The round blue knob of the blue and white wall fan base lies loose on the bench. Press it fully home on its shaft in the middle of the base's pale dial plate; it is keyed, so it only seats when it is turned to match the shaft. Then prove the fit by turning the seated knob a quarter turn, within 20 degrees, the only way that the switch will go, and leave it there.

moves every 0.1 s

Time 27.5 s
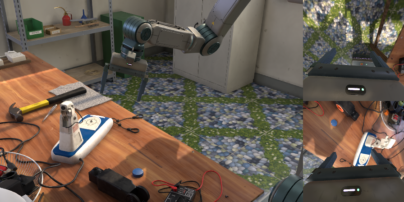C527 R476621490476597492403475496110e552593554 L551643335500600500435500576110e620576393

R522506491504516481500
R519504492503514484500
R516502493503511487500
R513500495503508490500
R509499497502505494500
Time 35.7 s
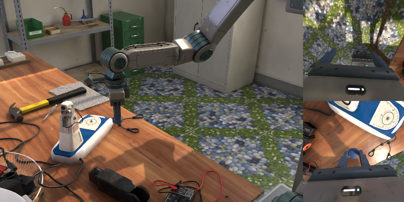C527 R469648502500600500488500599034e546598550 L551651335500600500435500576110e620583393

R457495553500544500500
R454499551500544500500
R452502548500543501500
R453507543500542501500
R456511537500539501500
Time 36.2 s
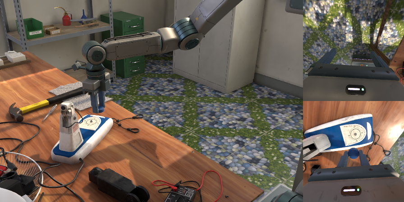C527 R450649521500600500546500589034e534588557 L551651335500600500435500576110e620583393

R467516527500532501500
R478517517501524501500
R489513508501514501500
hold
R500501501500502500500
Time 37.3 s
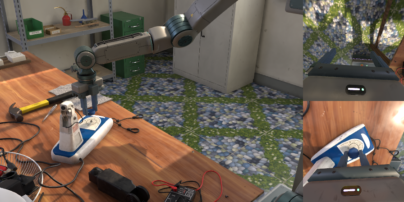C527 R442656527500600500568500573034e528583552 L551651335500600500435500576110e620583393

R502512501
R502512500
R502512500
R501510500
R501509500
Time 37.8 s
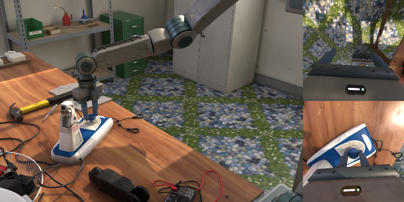C527 R442662528500600500568500573034e527584549 L551651335500600500435500576110e620583393

R501507501
R501506500
hold
hold
hold
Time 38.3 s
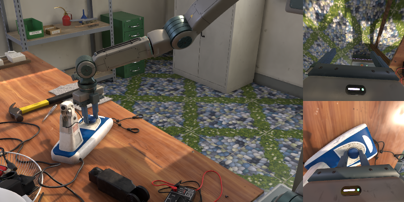C527 R442664528500600500568500573034e527584547 L551651335500600500435500576110e620583393

hold
R501502500
R501506500
R501509500
R501513500
R501516500500501500500
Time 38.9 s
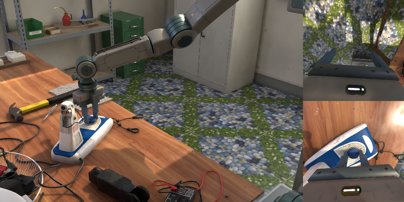C527 R442665528500600500568500573034e526583546 L552651335500600500435500576110e620583393

R501518500
hold
R501518500
hold
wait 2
R501510500
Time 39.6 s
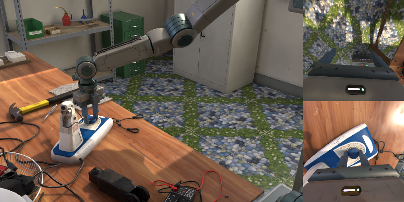C527 R442665528500600500569500572034e525582544 L552651334500600500435500576110e620583393

R501503500
R501499500
R501497500
R501496500
hold
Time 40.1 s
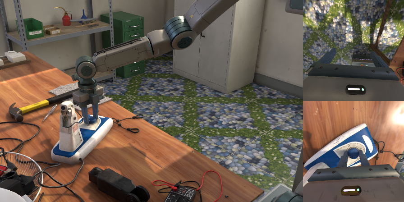C527 R442665528500600500569500572034e527584547 L551651335500600500435500576110e620583393

hold
hold
R501499500
R501502500500502500500
R501502500500512500500
R501502500500525500500
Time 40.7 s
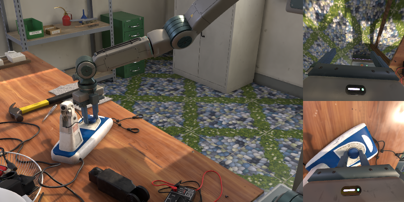C527 R442665528500600500573500568034e526583547 L551651335500600500435500576110e620583393

R502502500500542500500
R502502500500555500500
R502502500500565500500
R502502500500570500500
R502502500500572500500
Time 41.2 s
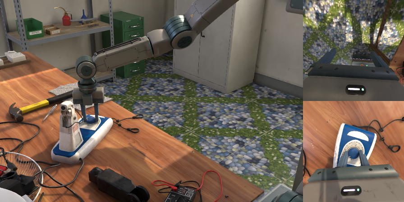C527 R442665528500600500600500496034e526583547 L551651335500600500435500576110e620583393

R501502500500569500500
R501502500500559500500
R501502500500546500500
R501502500500529500500
R501502500500516500500
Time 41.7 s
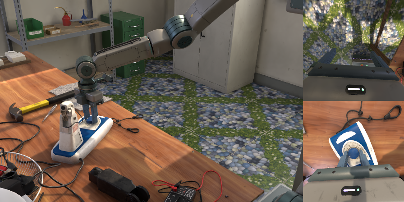C527 R442665528500600500575500434034e526583546 L551651335500600500435500576110e620583393

hold
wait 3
R501502500500500500525
hold
hold
hold
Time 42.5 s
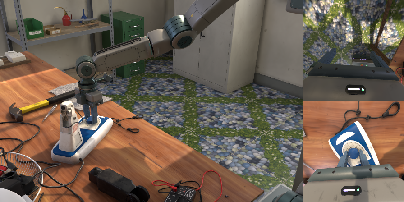C527 R442665528500600500572500431038e526583546 L551651335500600500435500576110e620583393

hold
hold
R503493500
R503482500
R502465500
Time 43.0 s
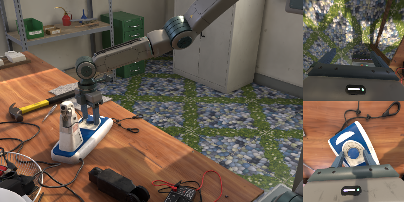C527 R442665528500600500572500431059e527584547 L551651335500600500435500576110e620583393

R501449501
R501441501
R502442500
R502451500
R502464500
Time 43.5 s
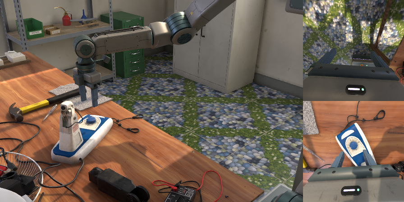C527 R442644528500600500572500431059e528582557 L551651335500600500435500576110e620583393

R501477500
R501488500
hold
hold
hold
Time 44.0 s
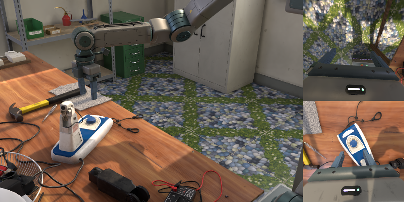C527 R442639528500600500572500431059e527581559 L551651335500600500435500576110e620583393

R502498500
hold
hold
hold
hold
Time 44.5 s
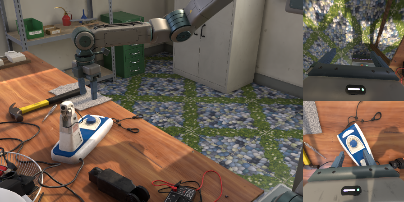C527 R442639528500600500572500431059e527581559 L551651335500600500435500576110e620583393

hold
hold
hold
hold
hold
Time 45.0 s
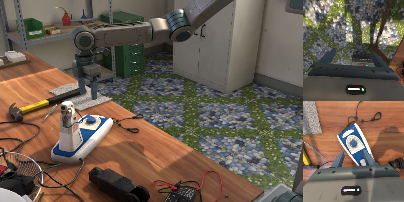C527 R442639528500600500572500431059e527581559 L551651335500600500435500576110e620583393

done
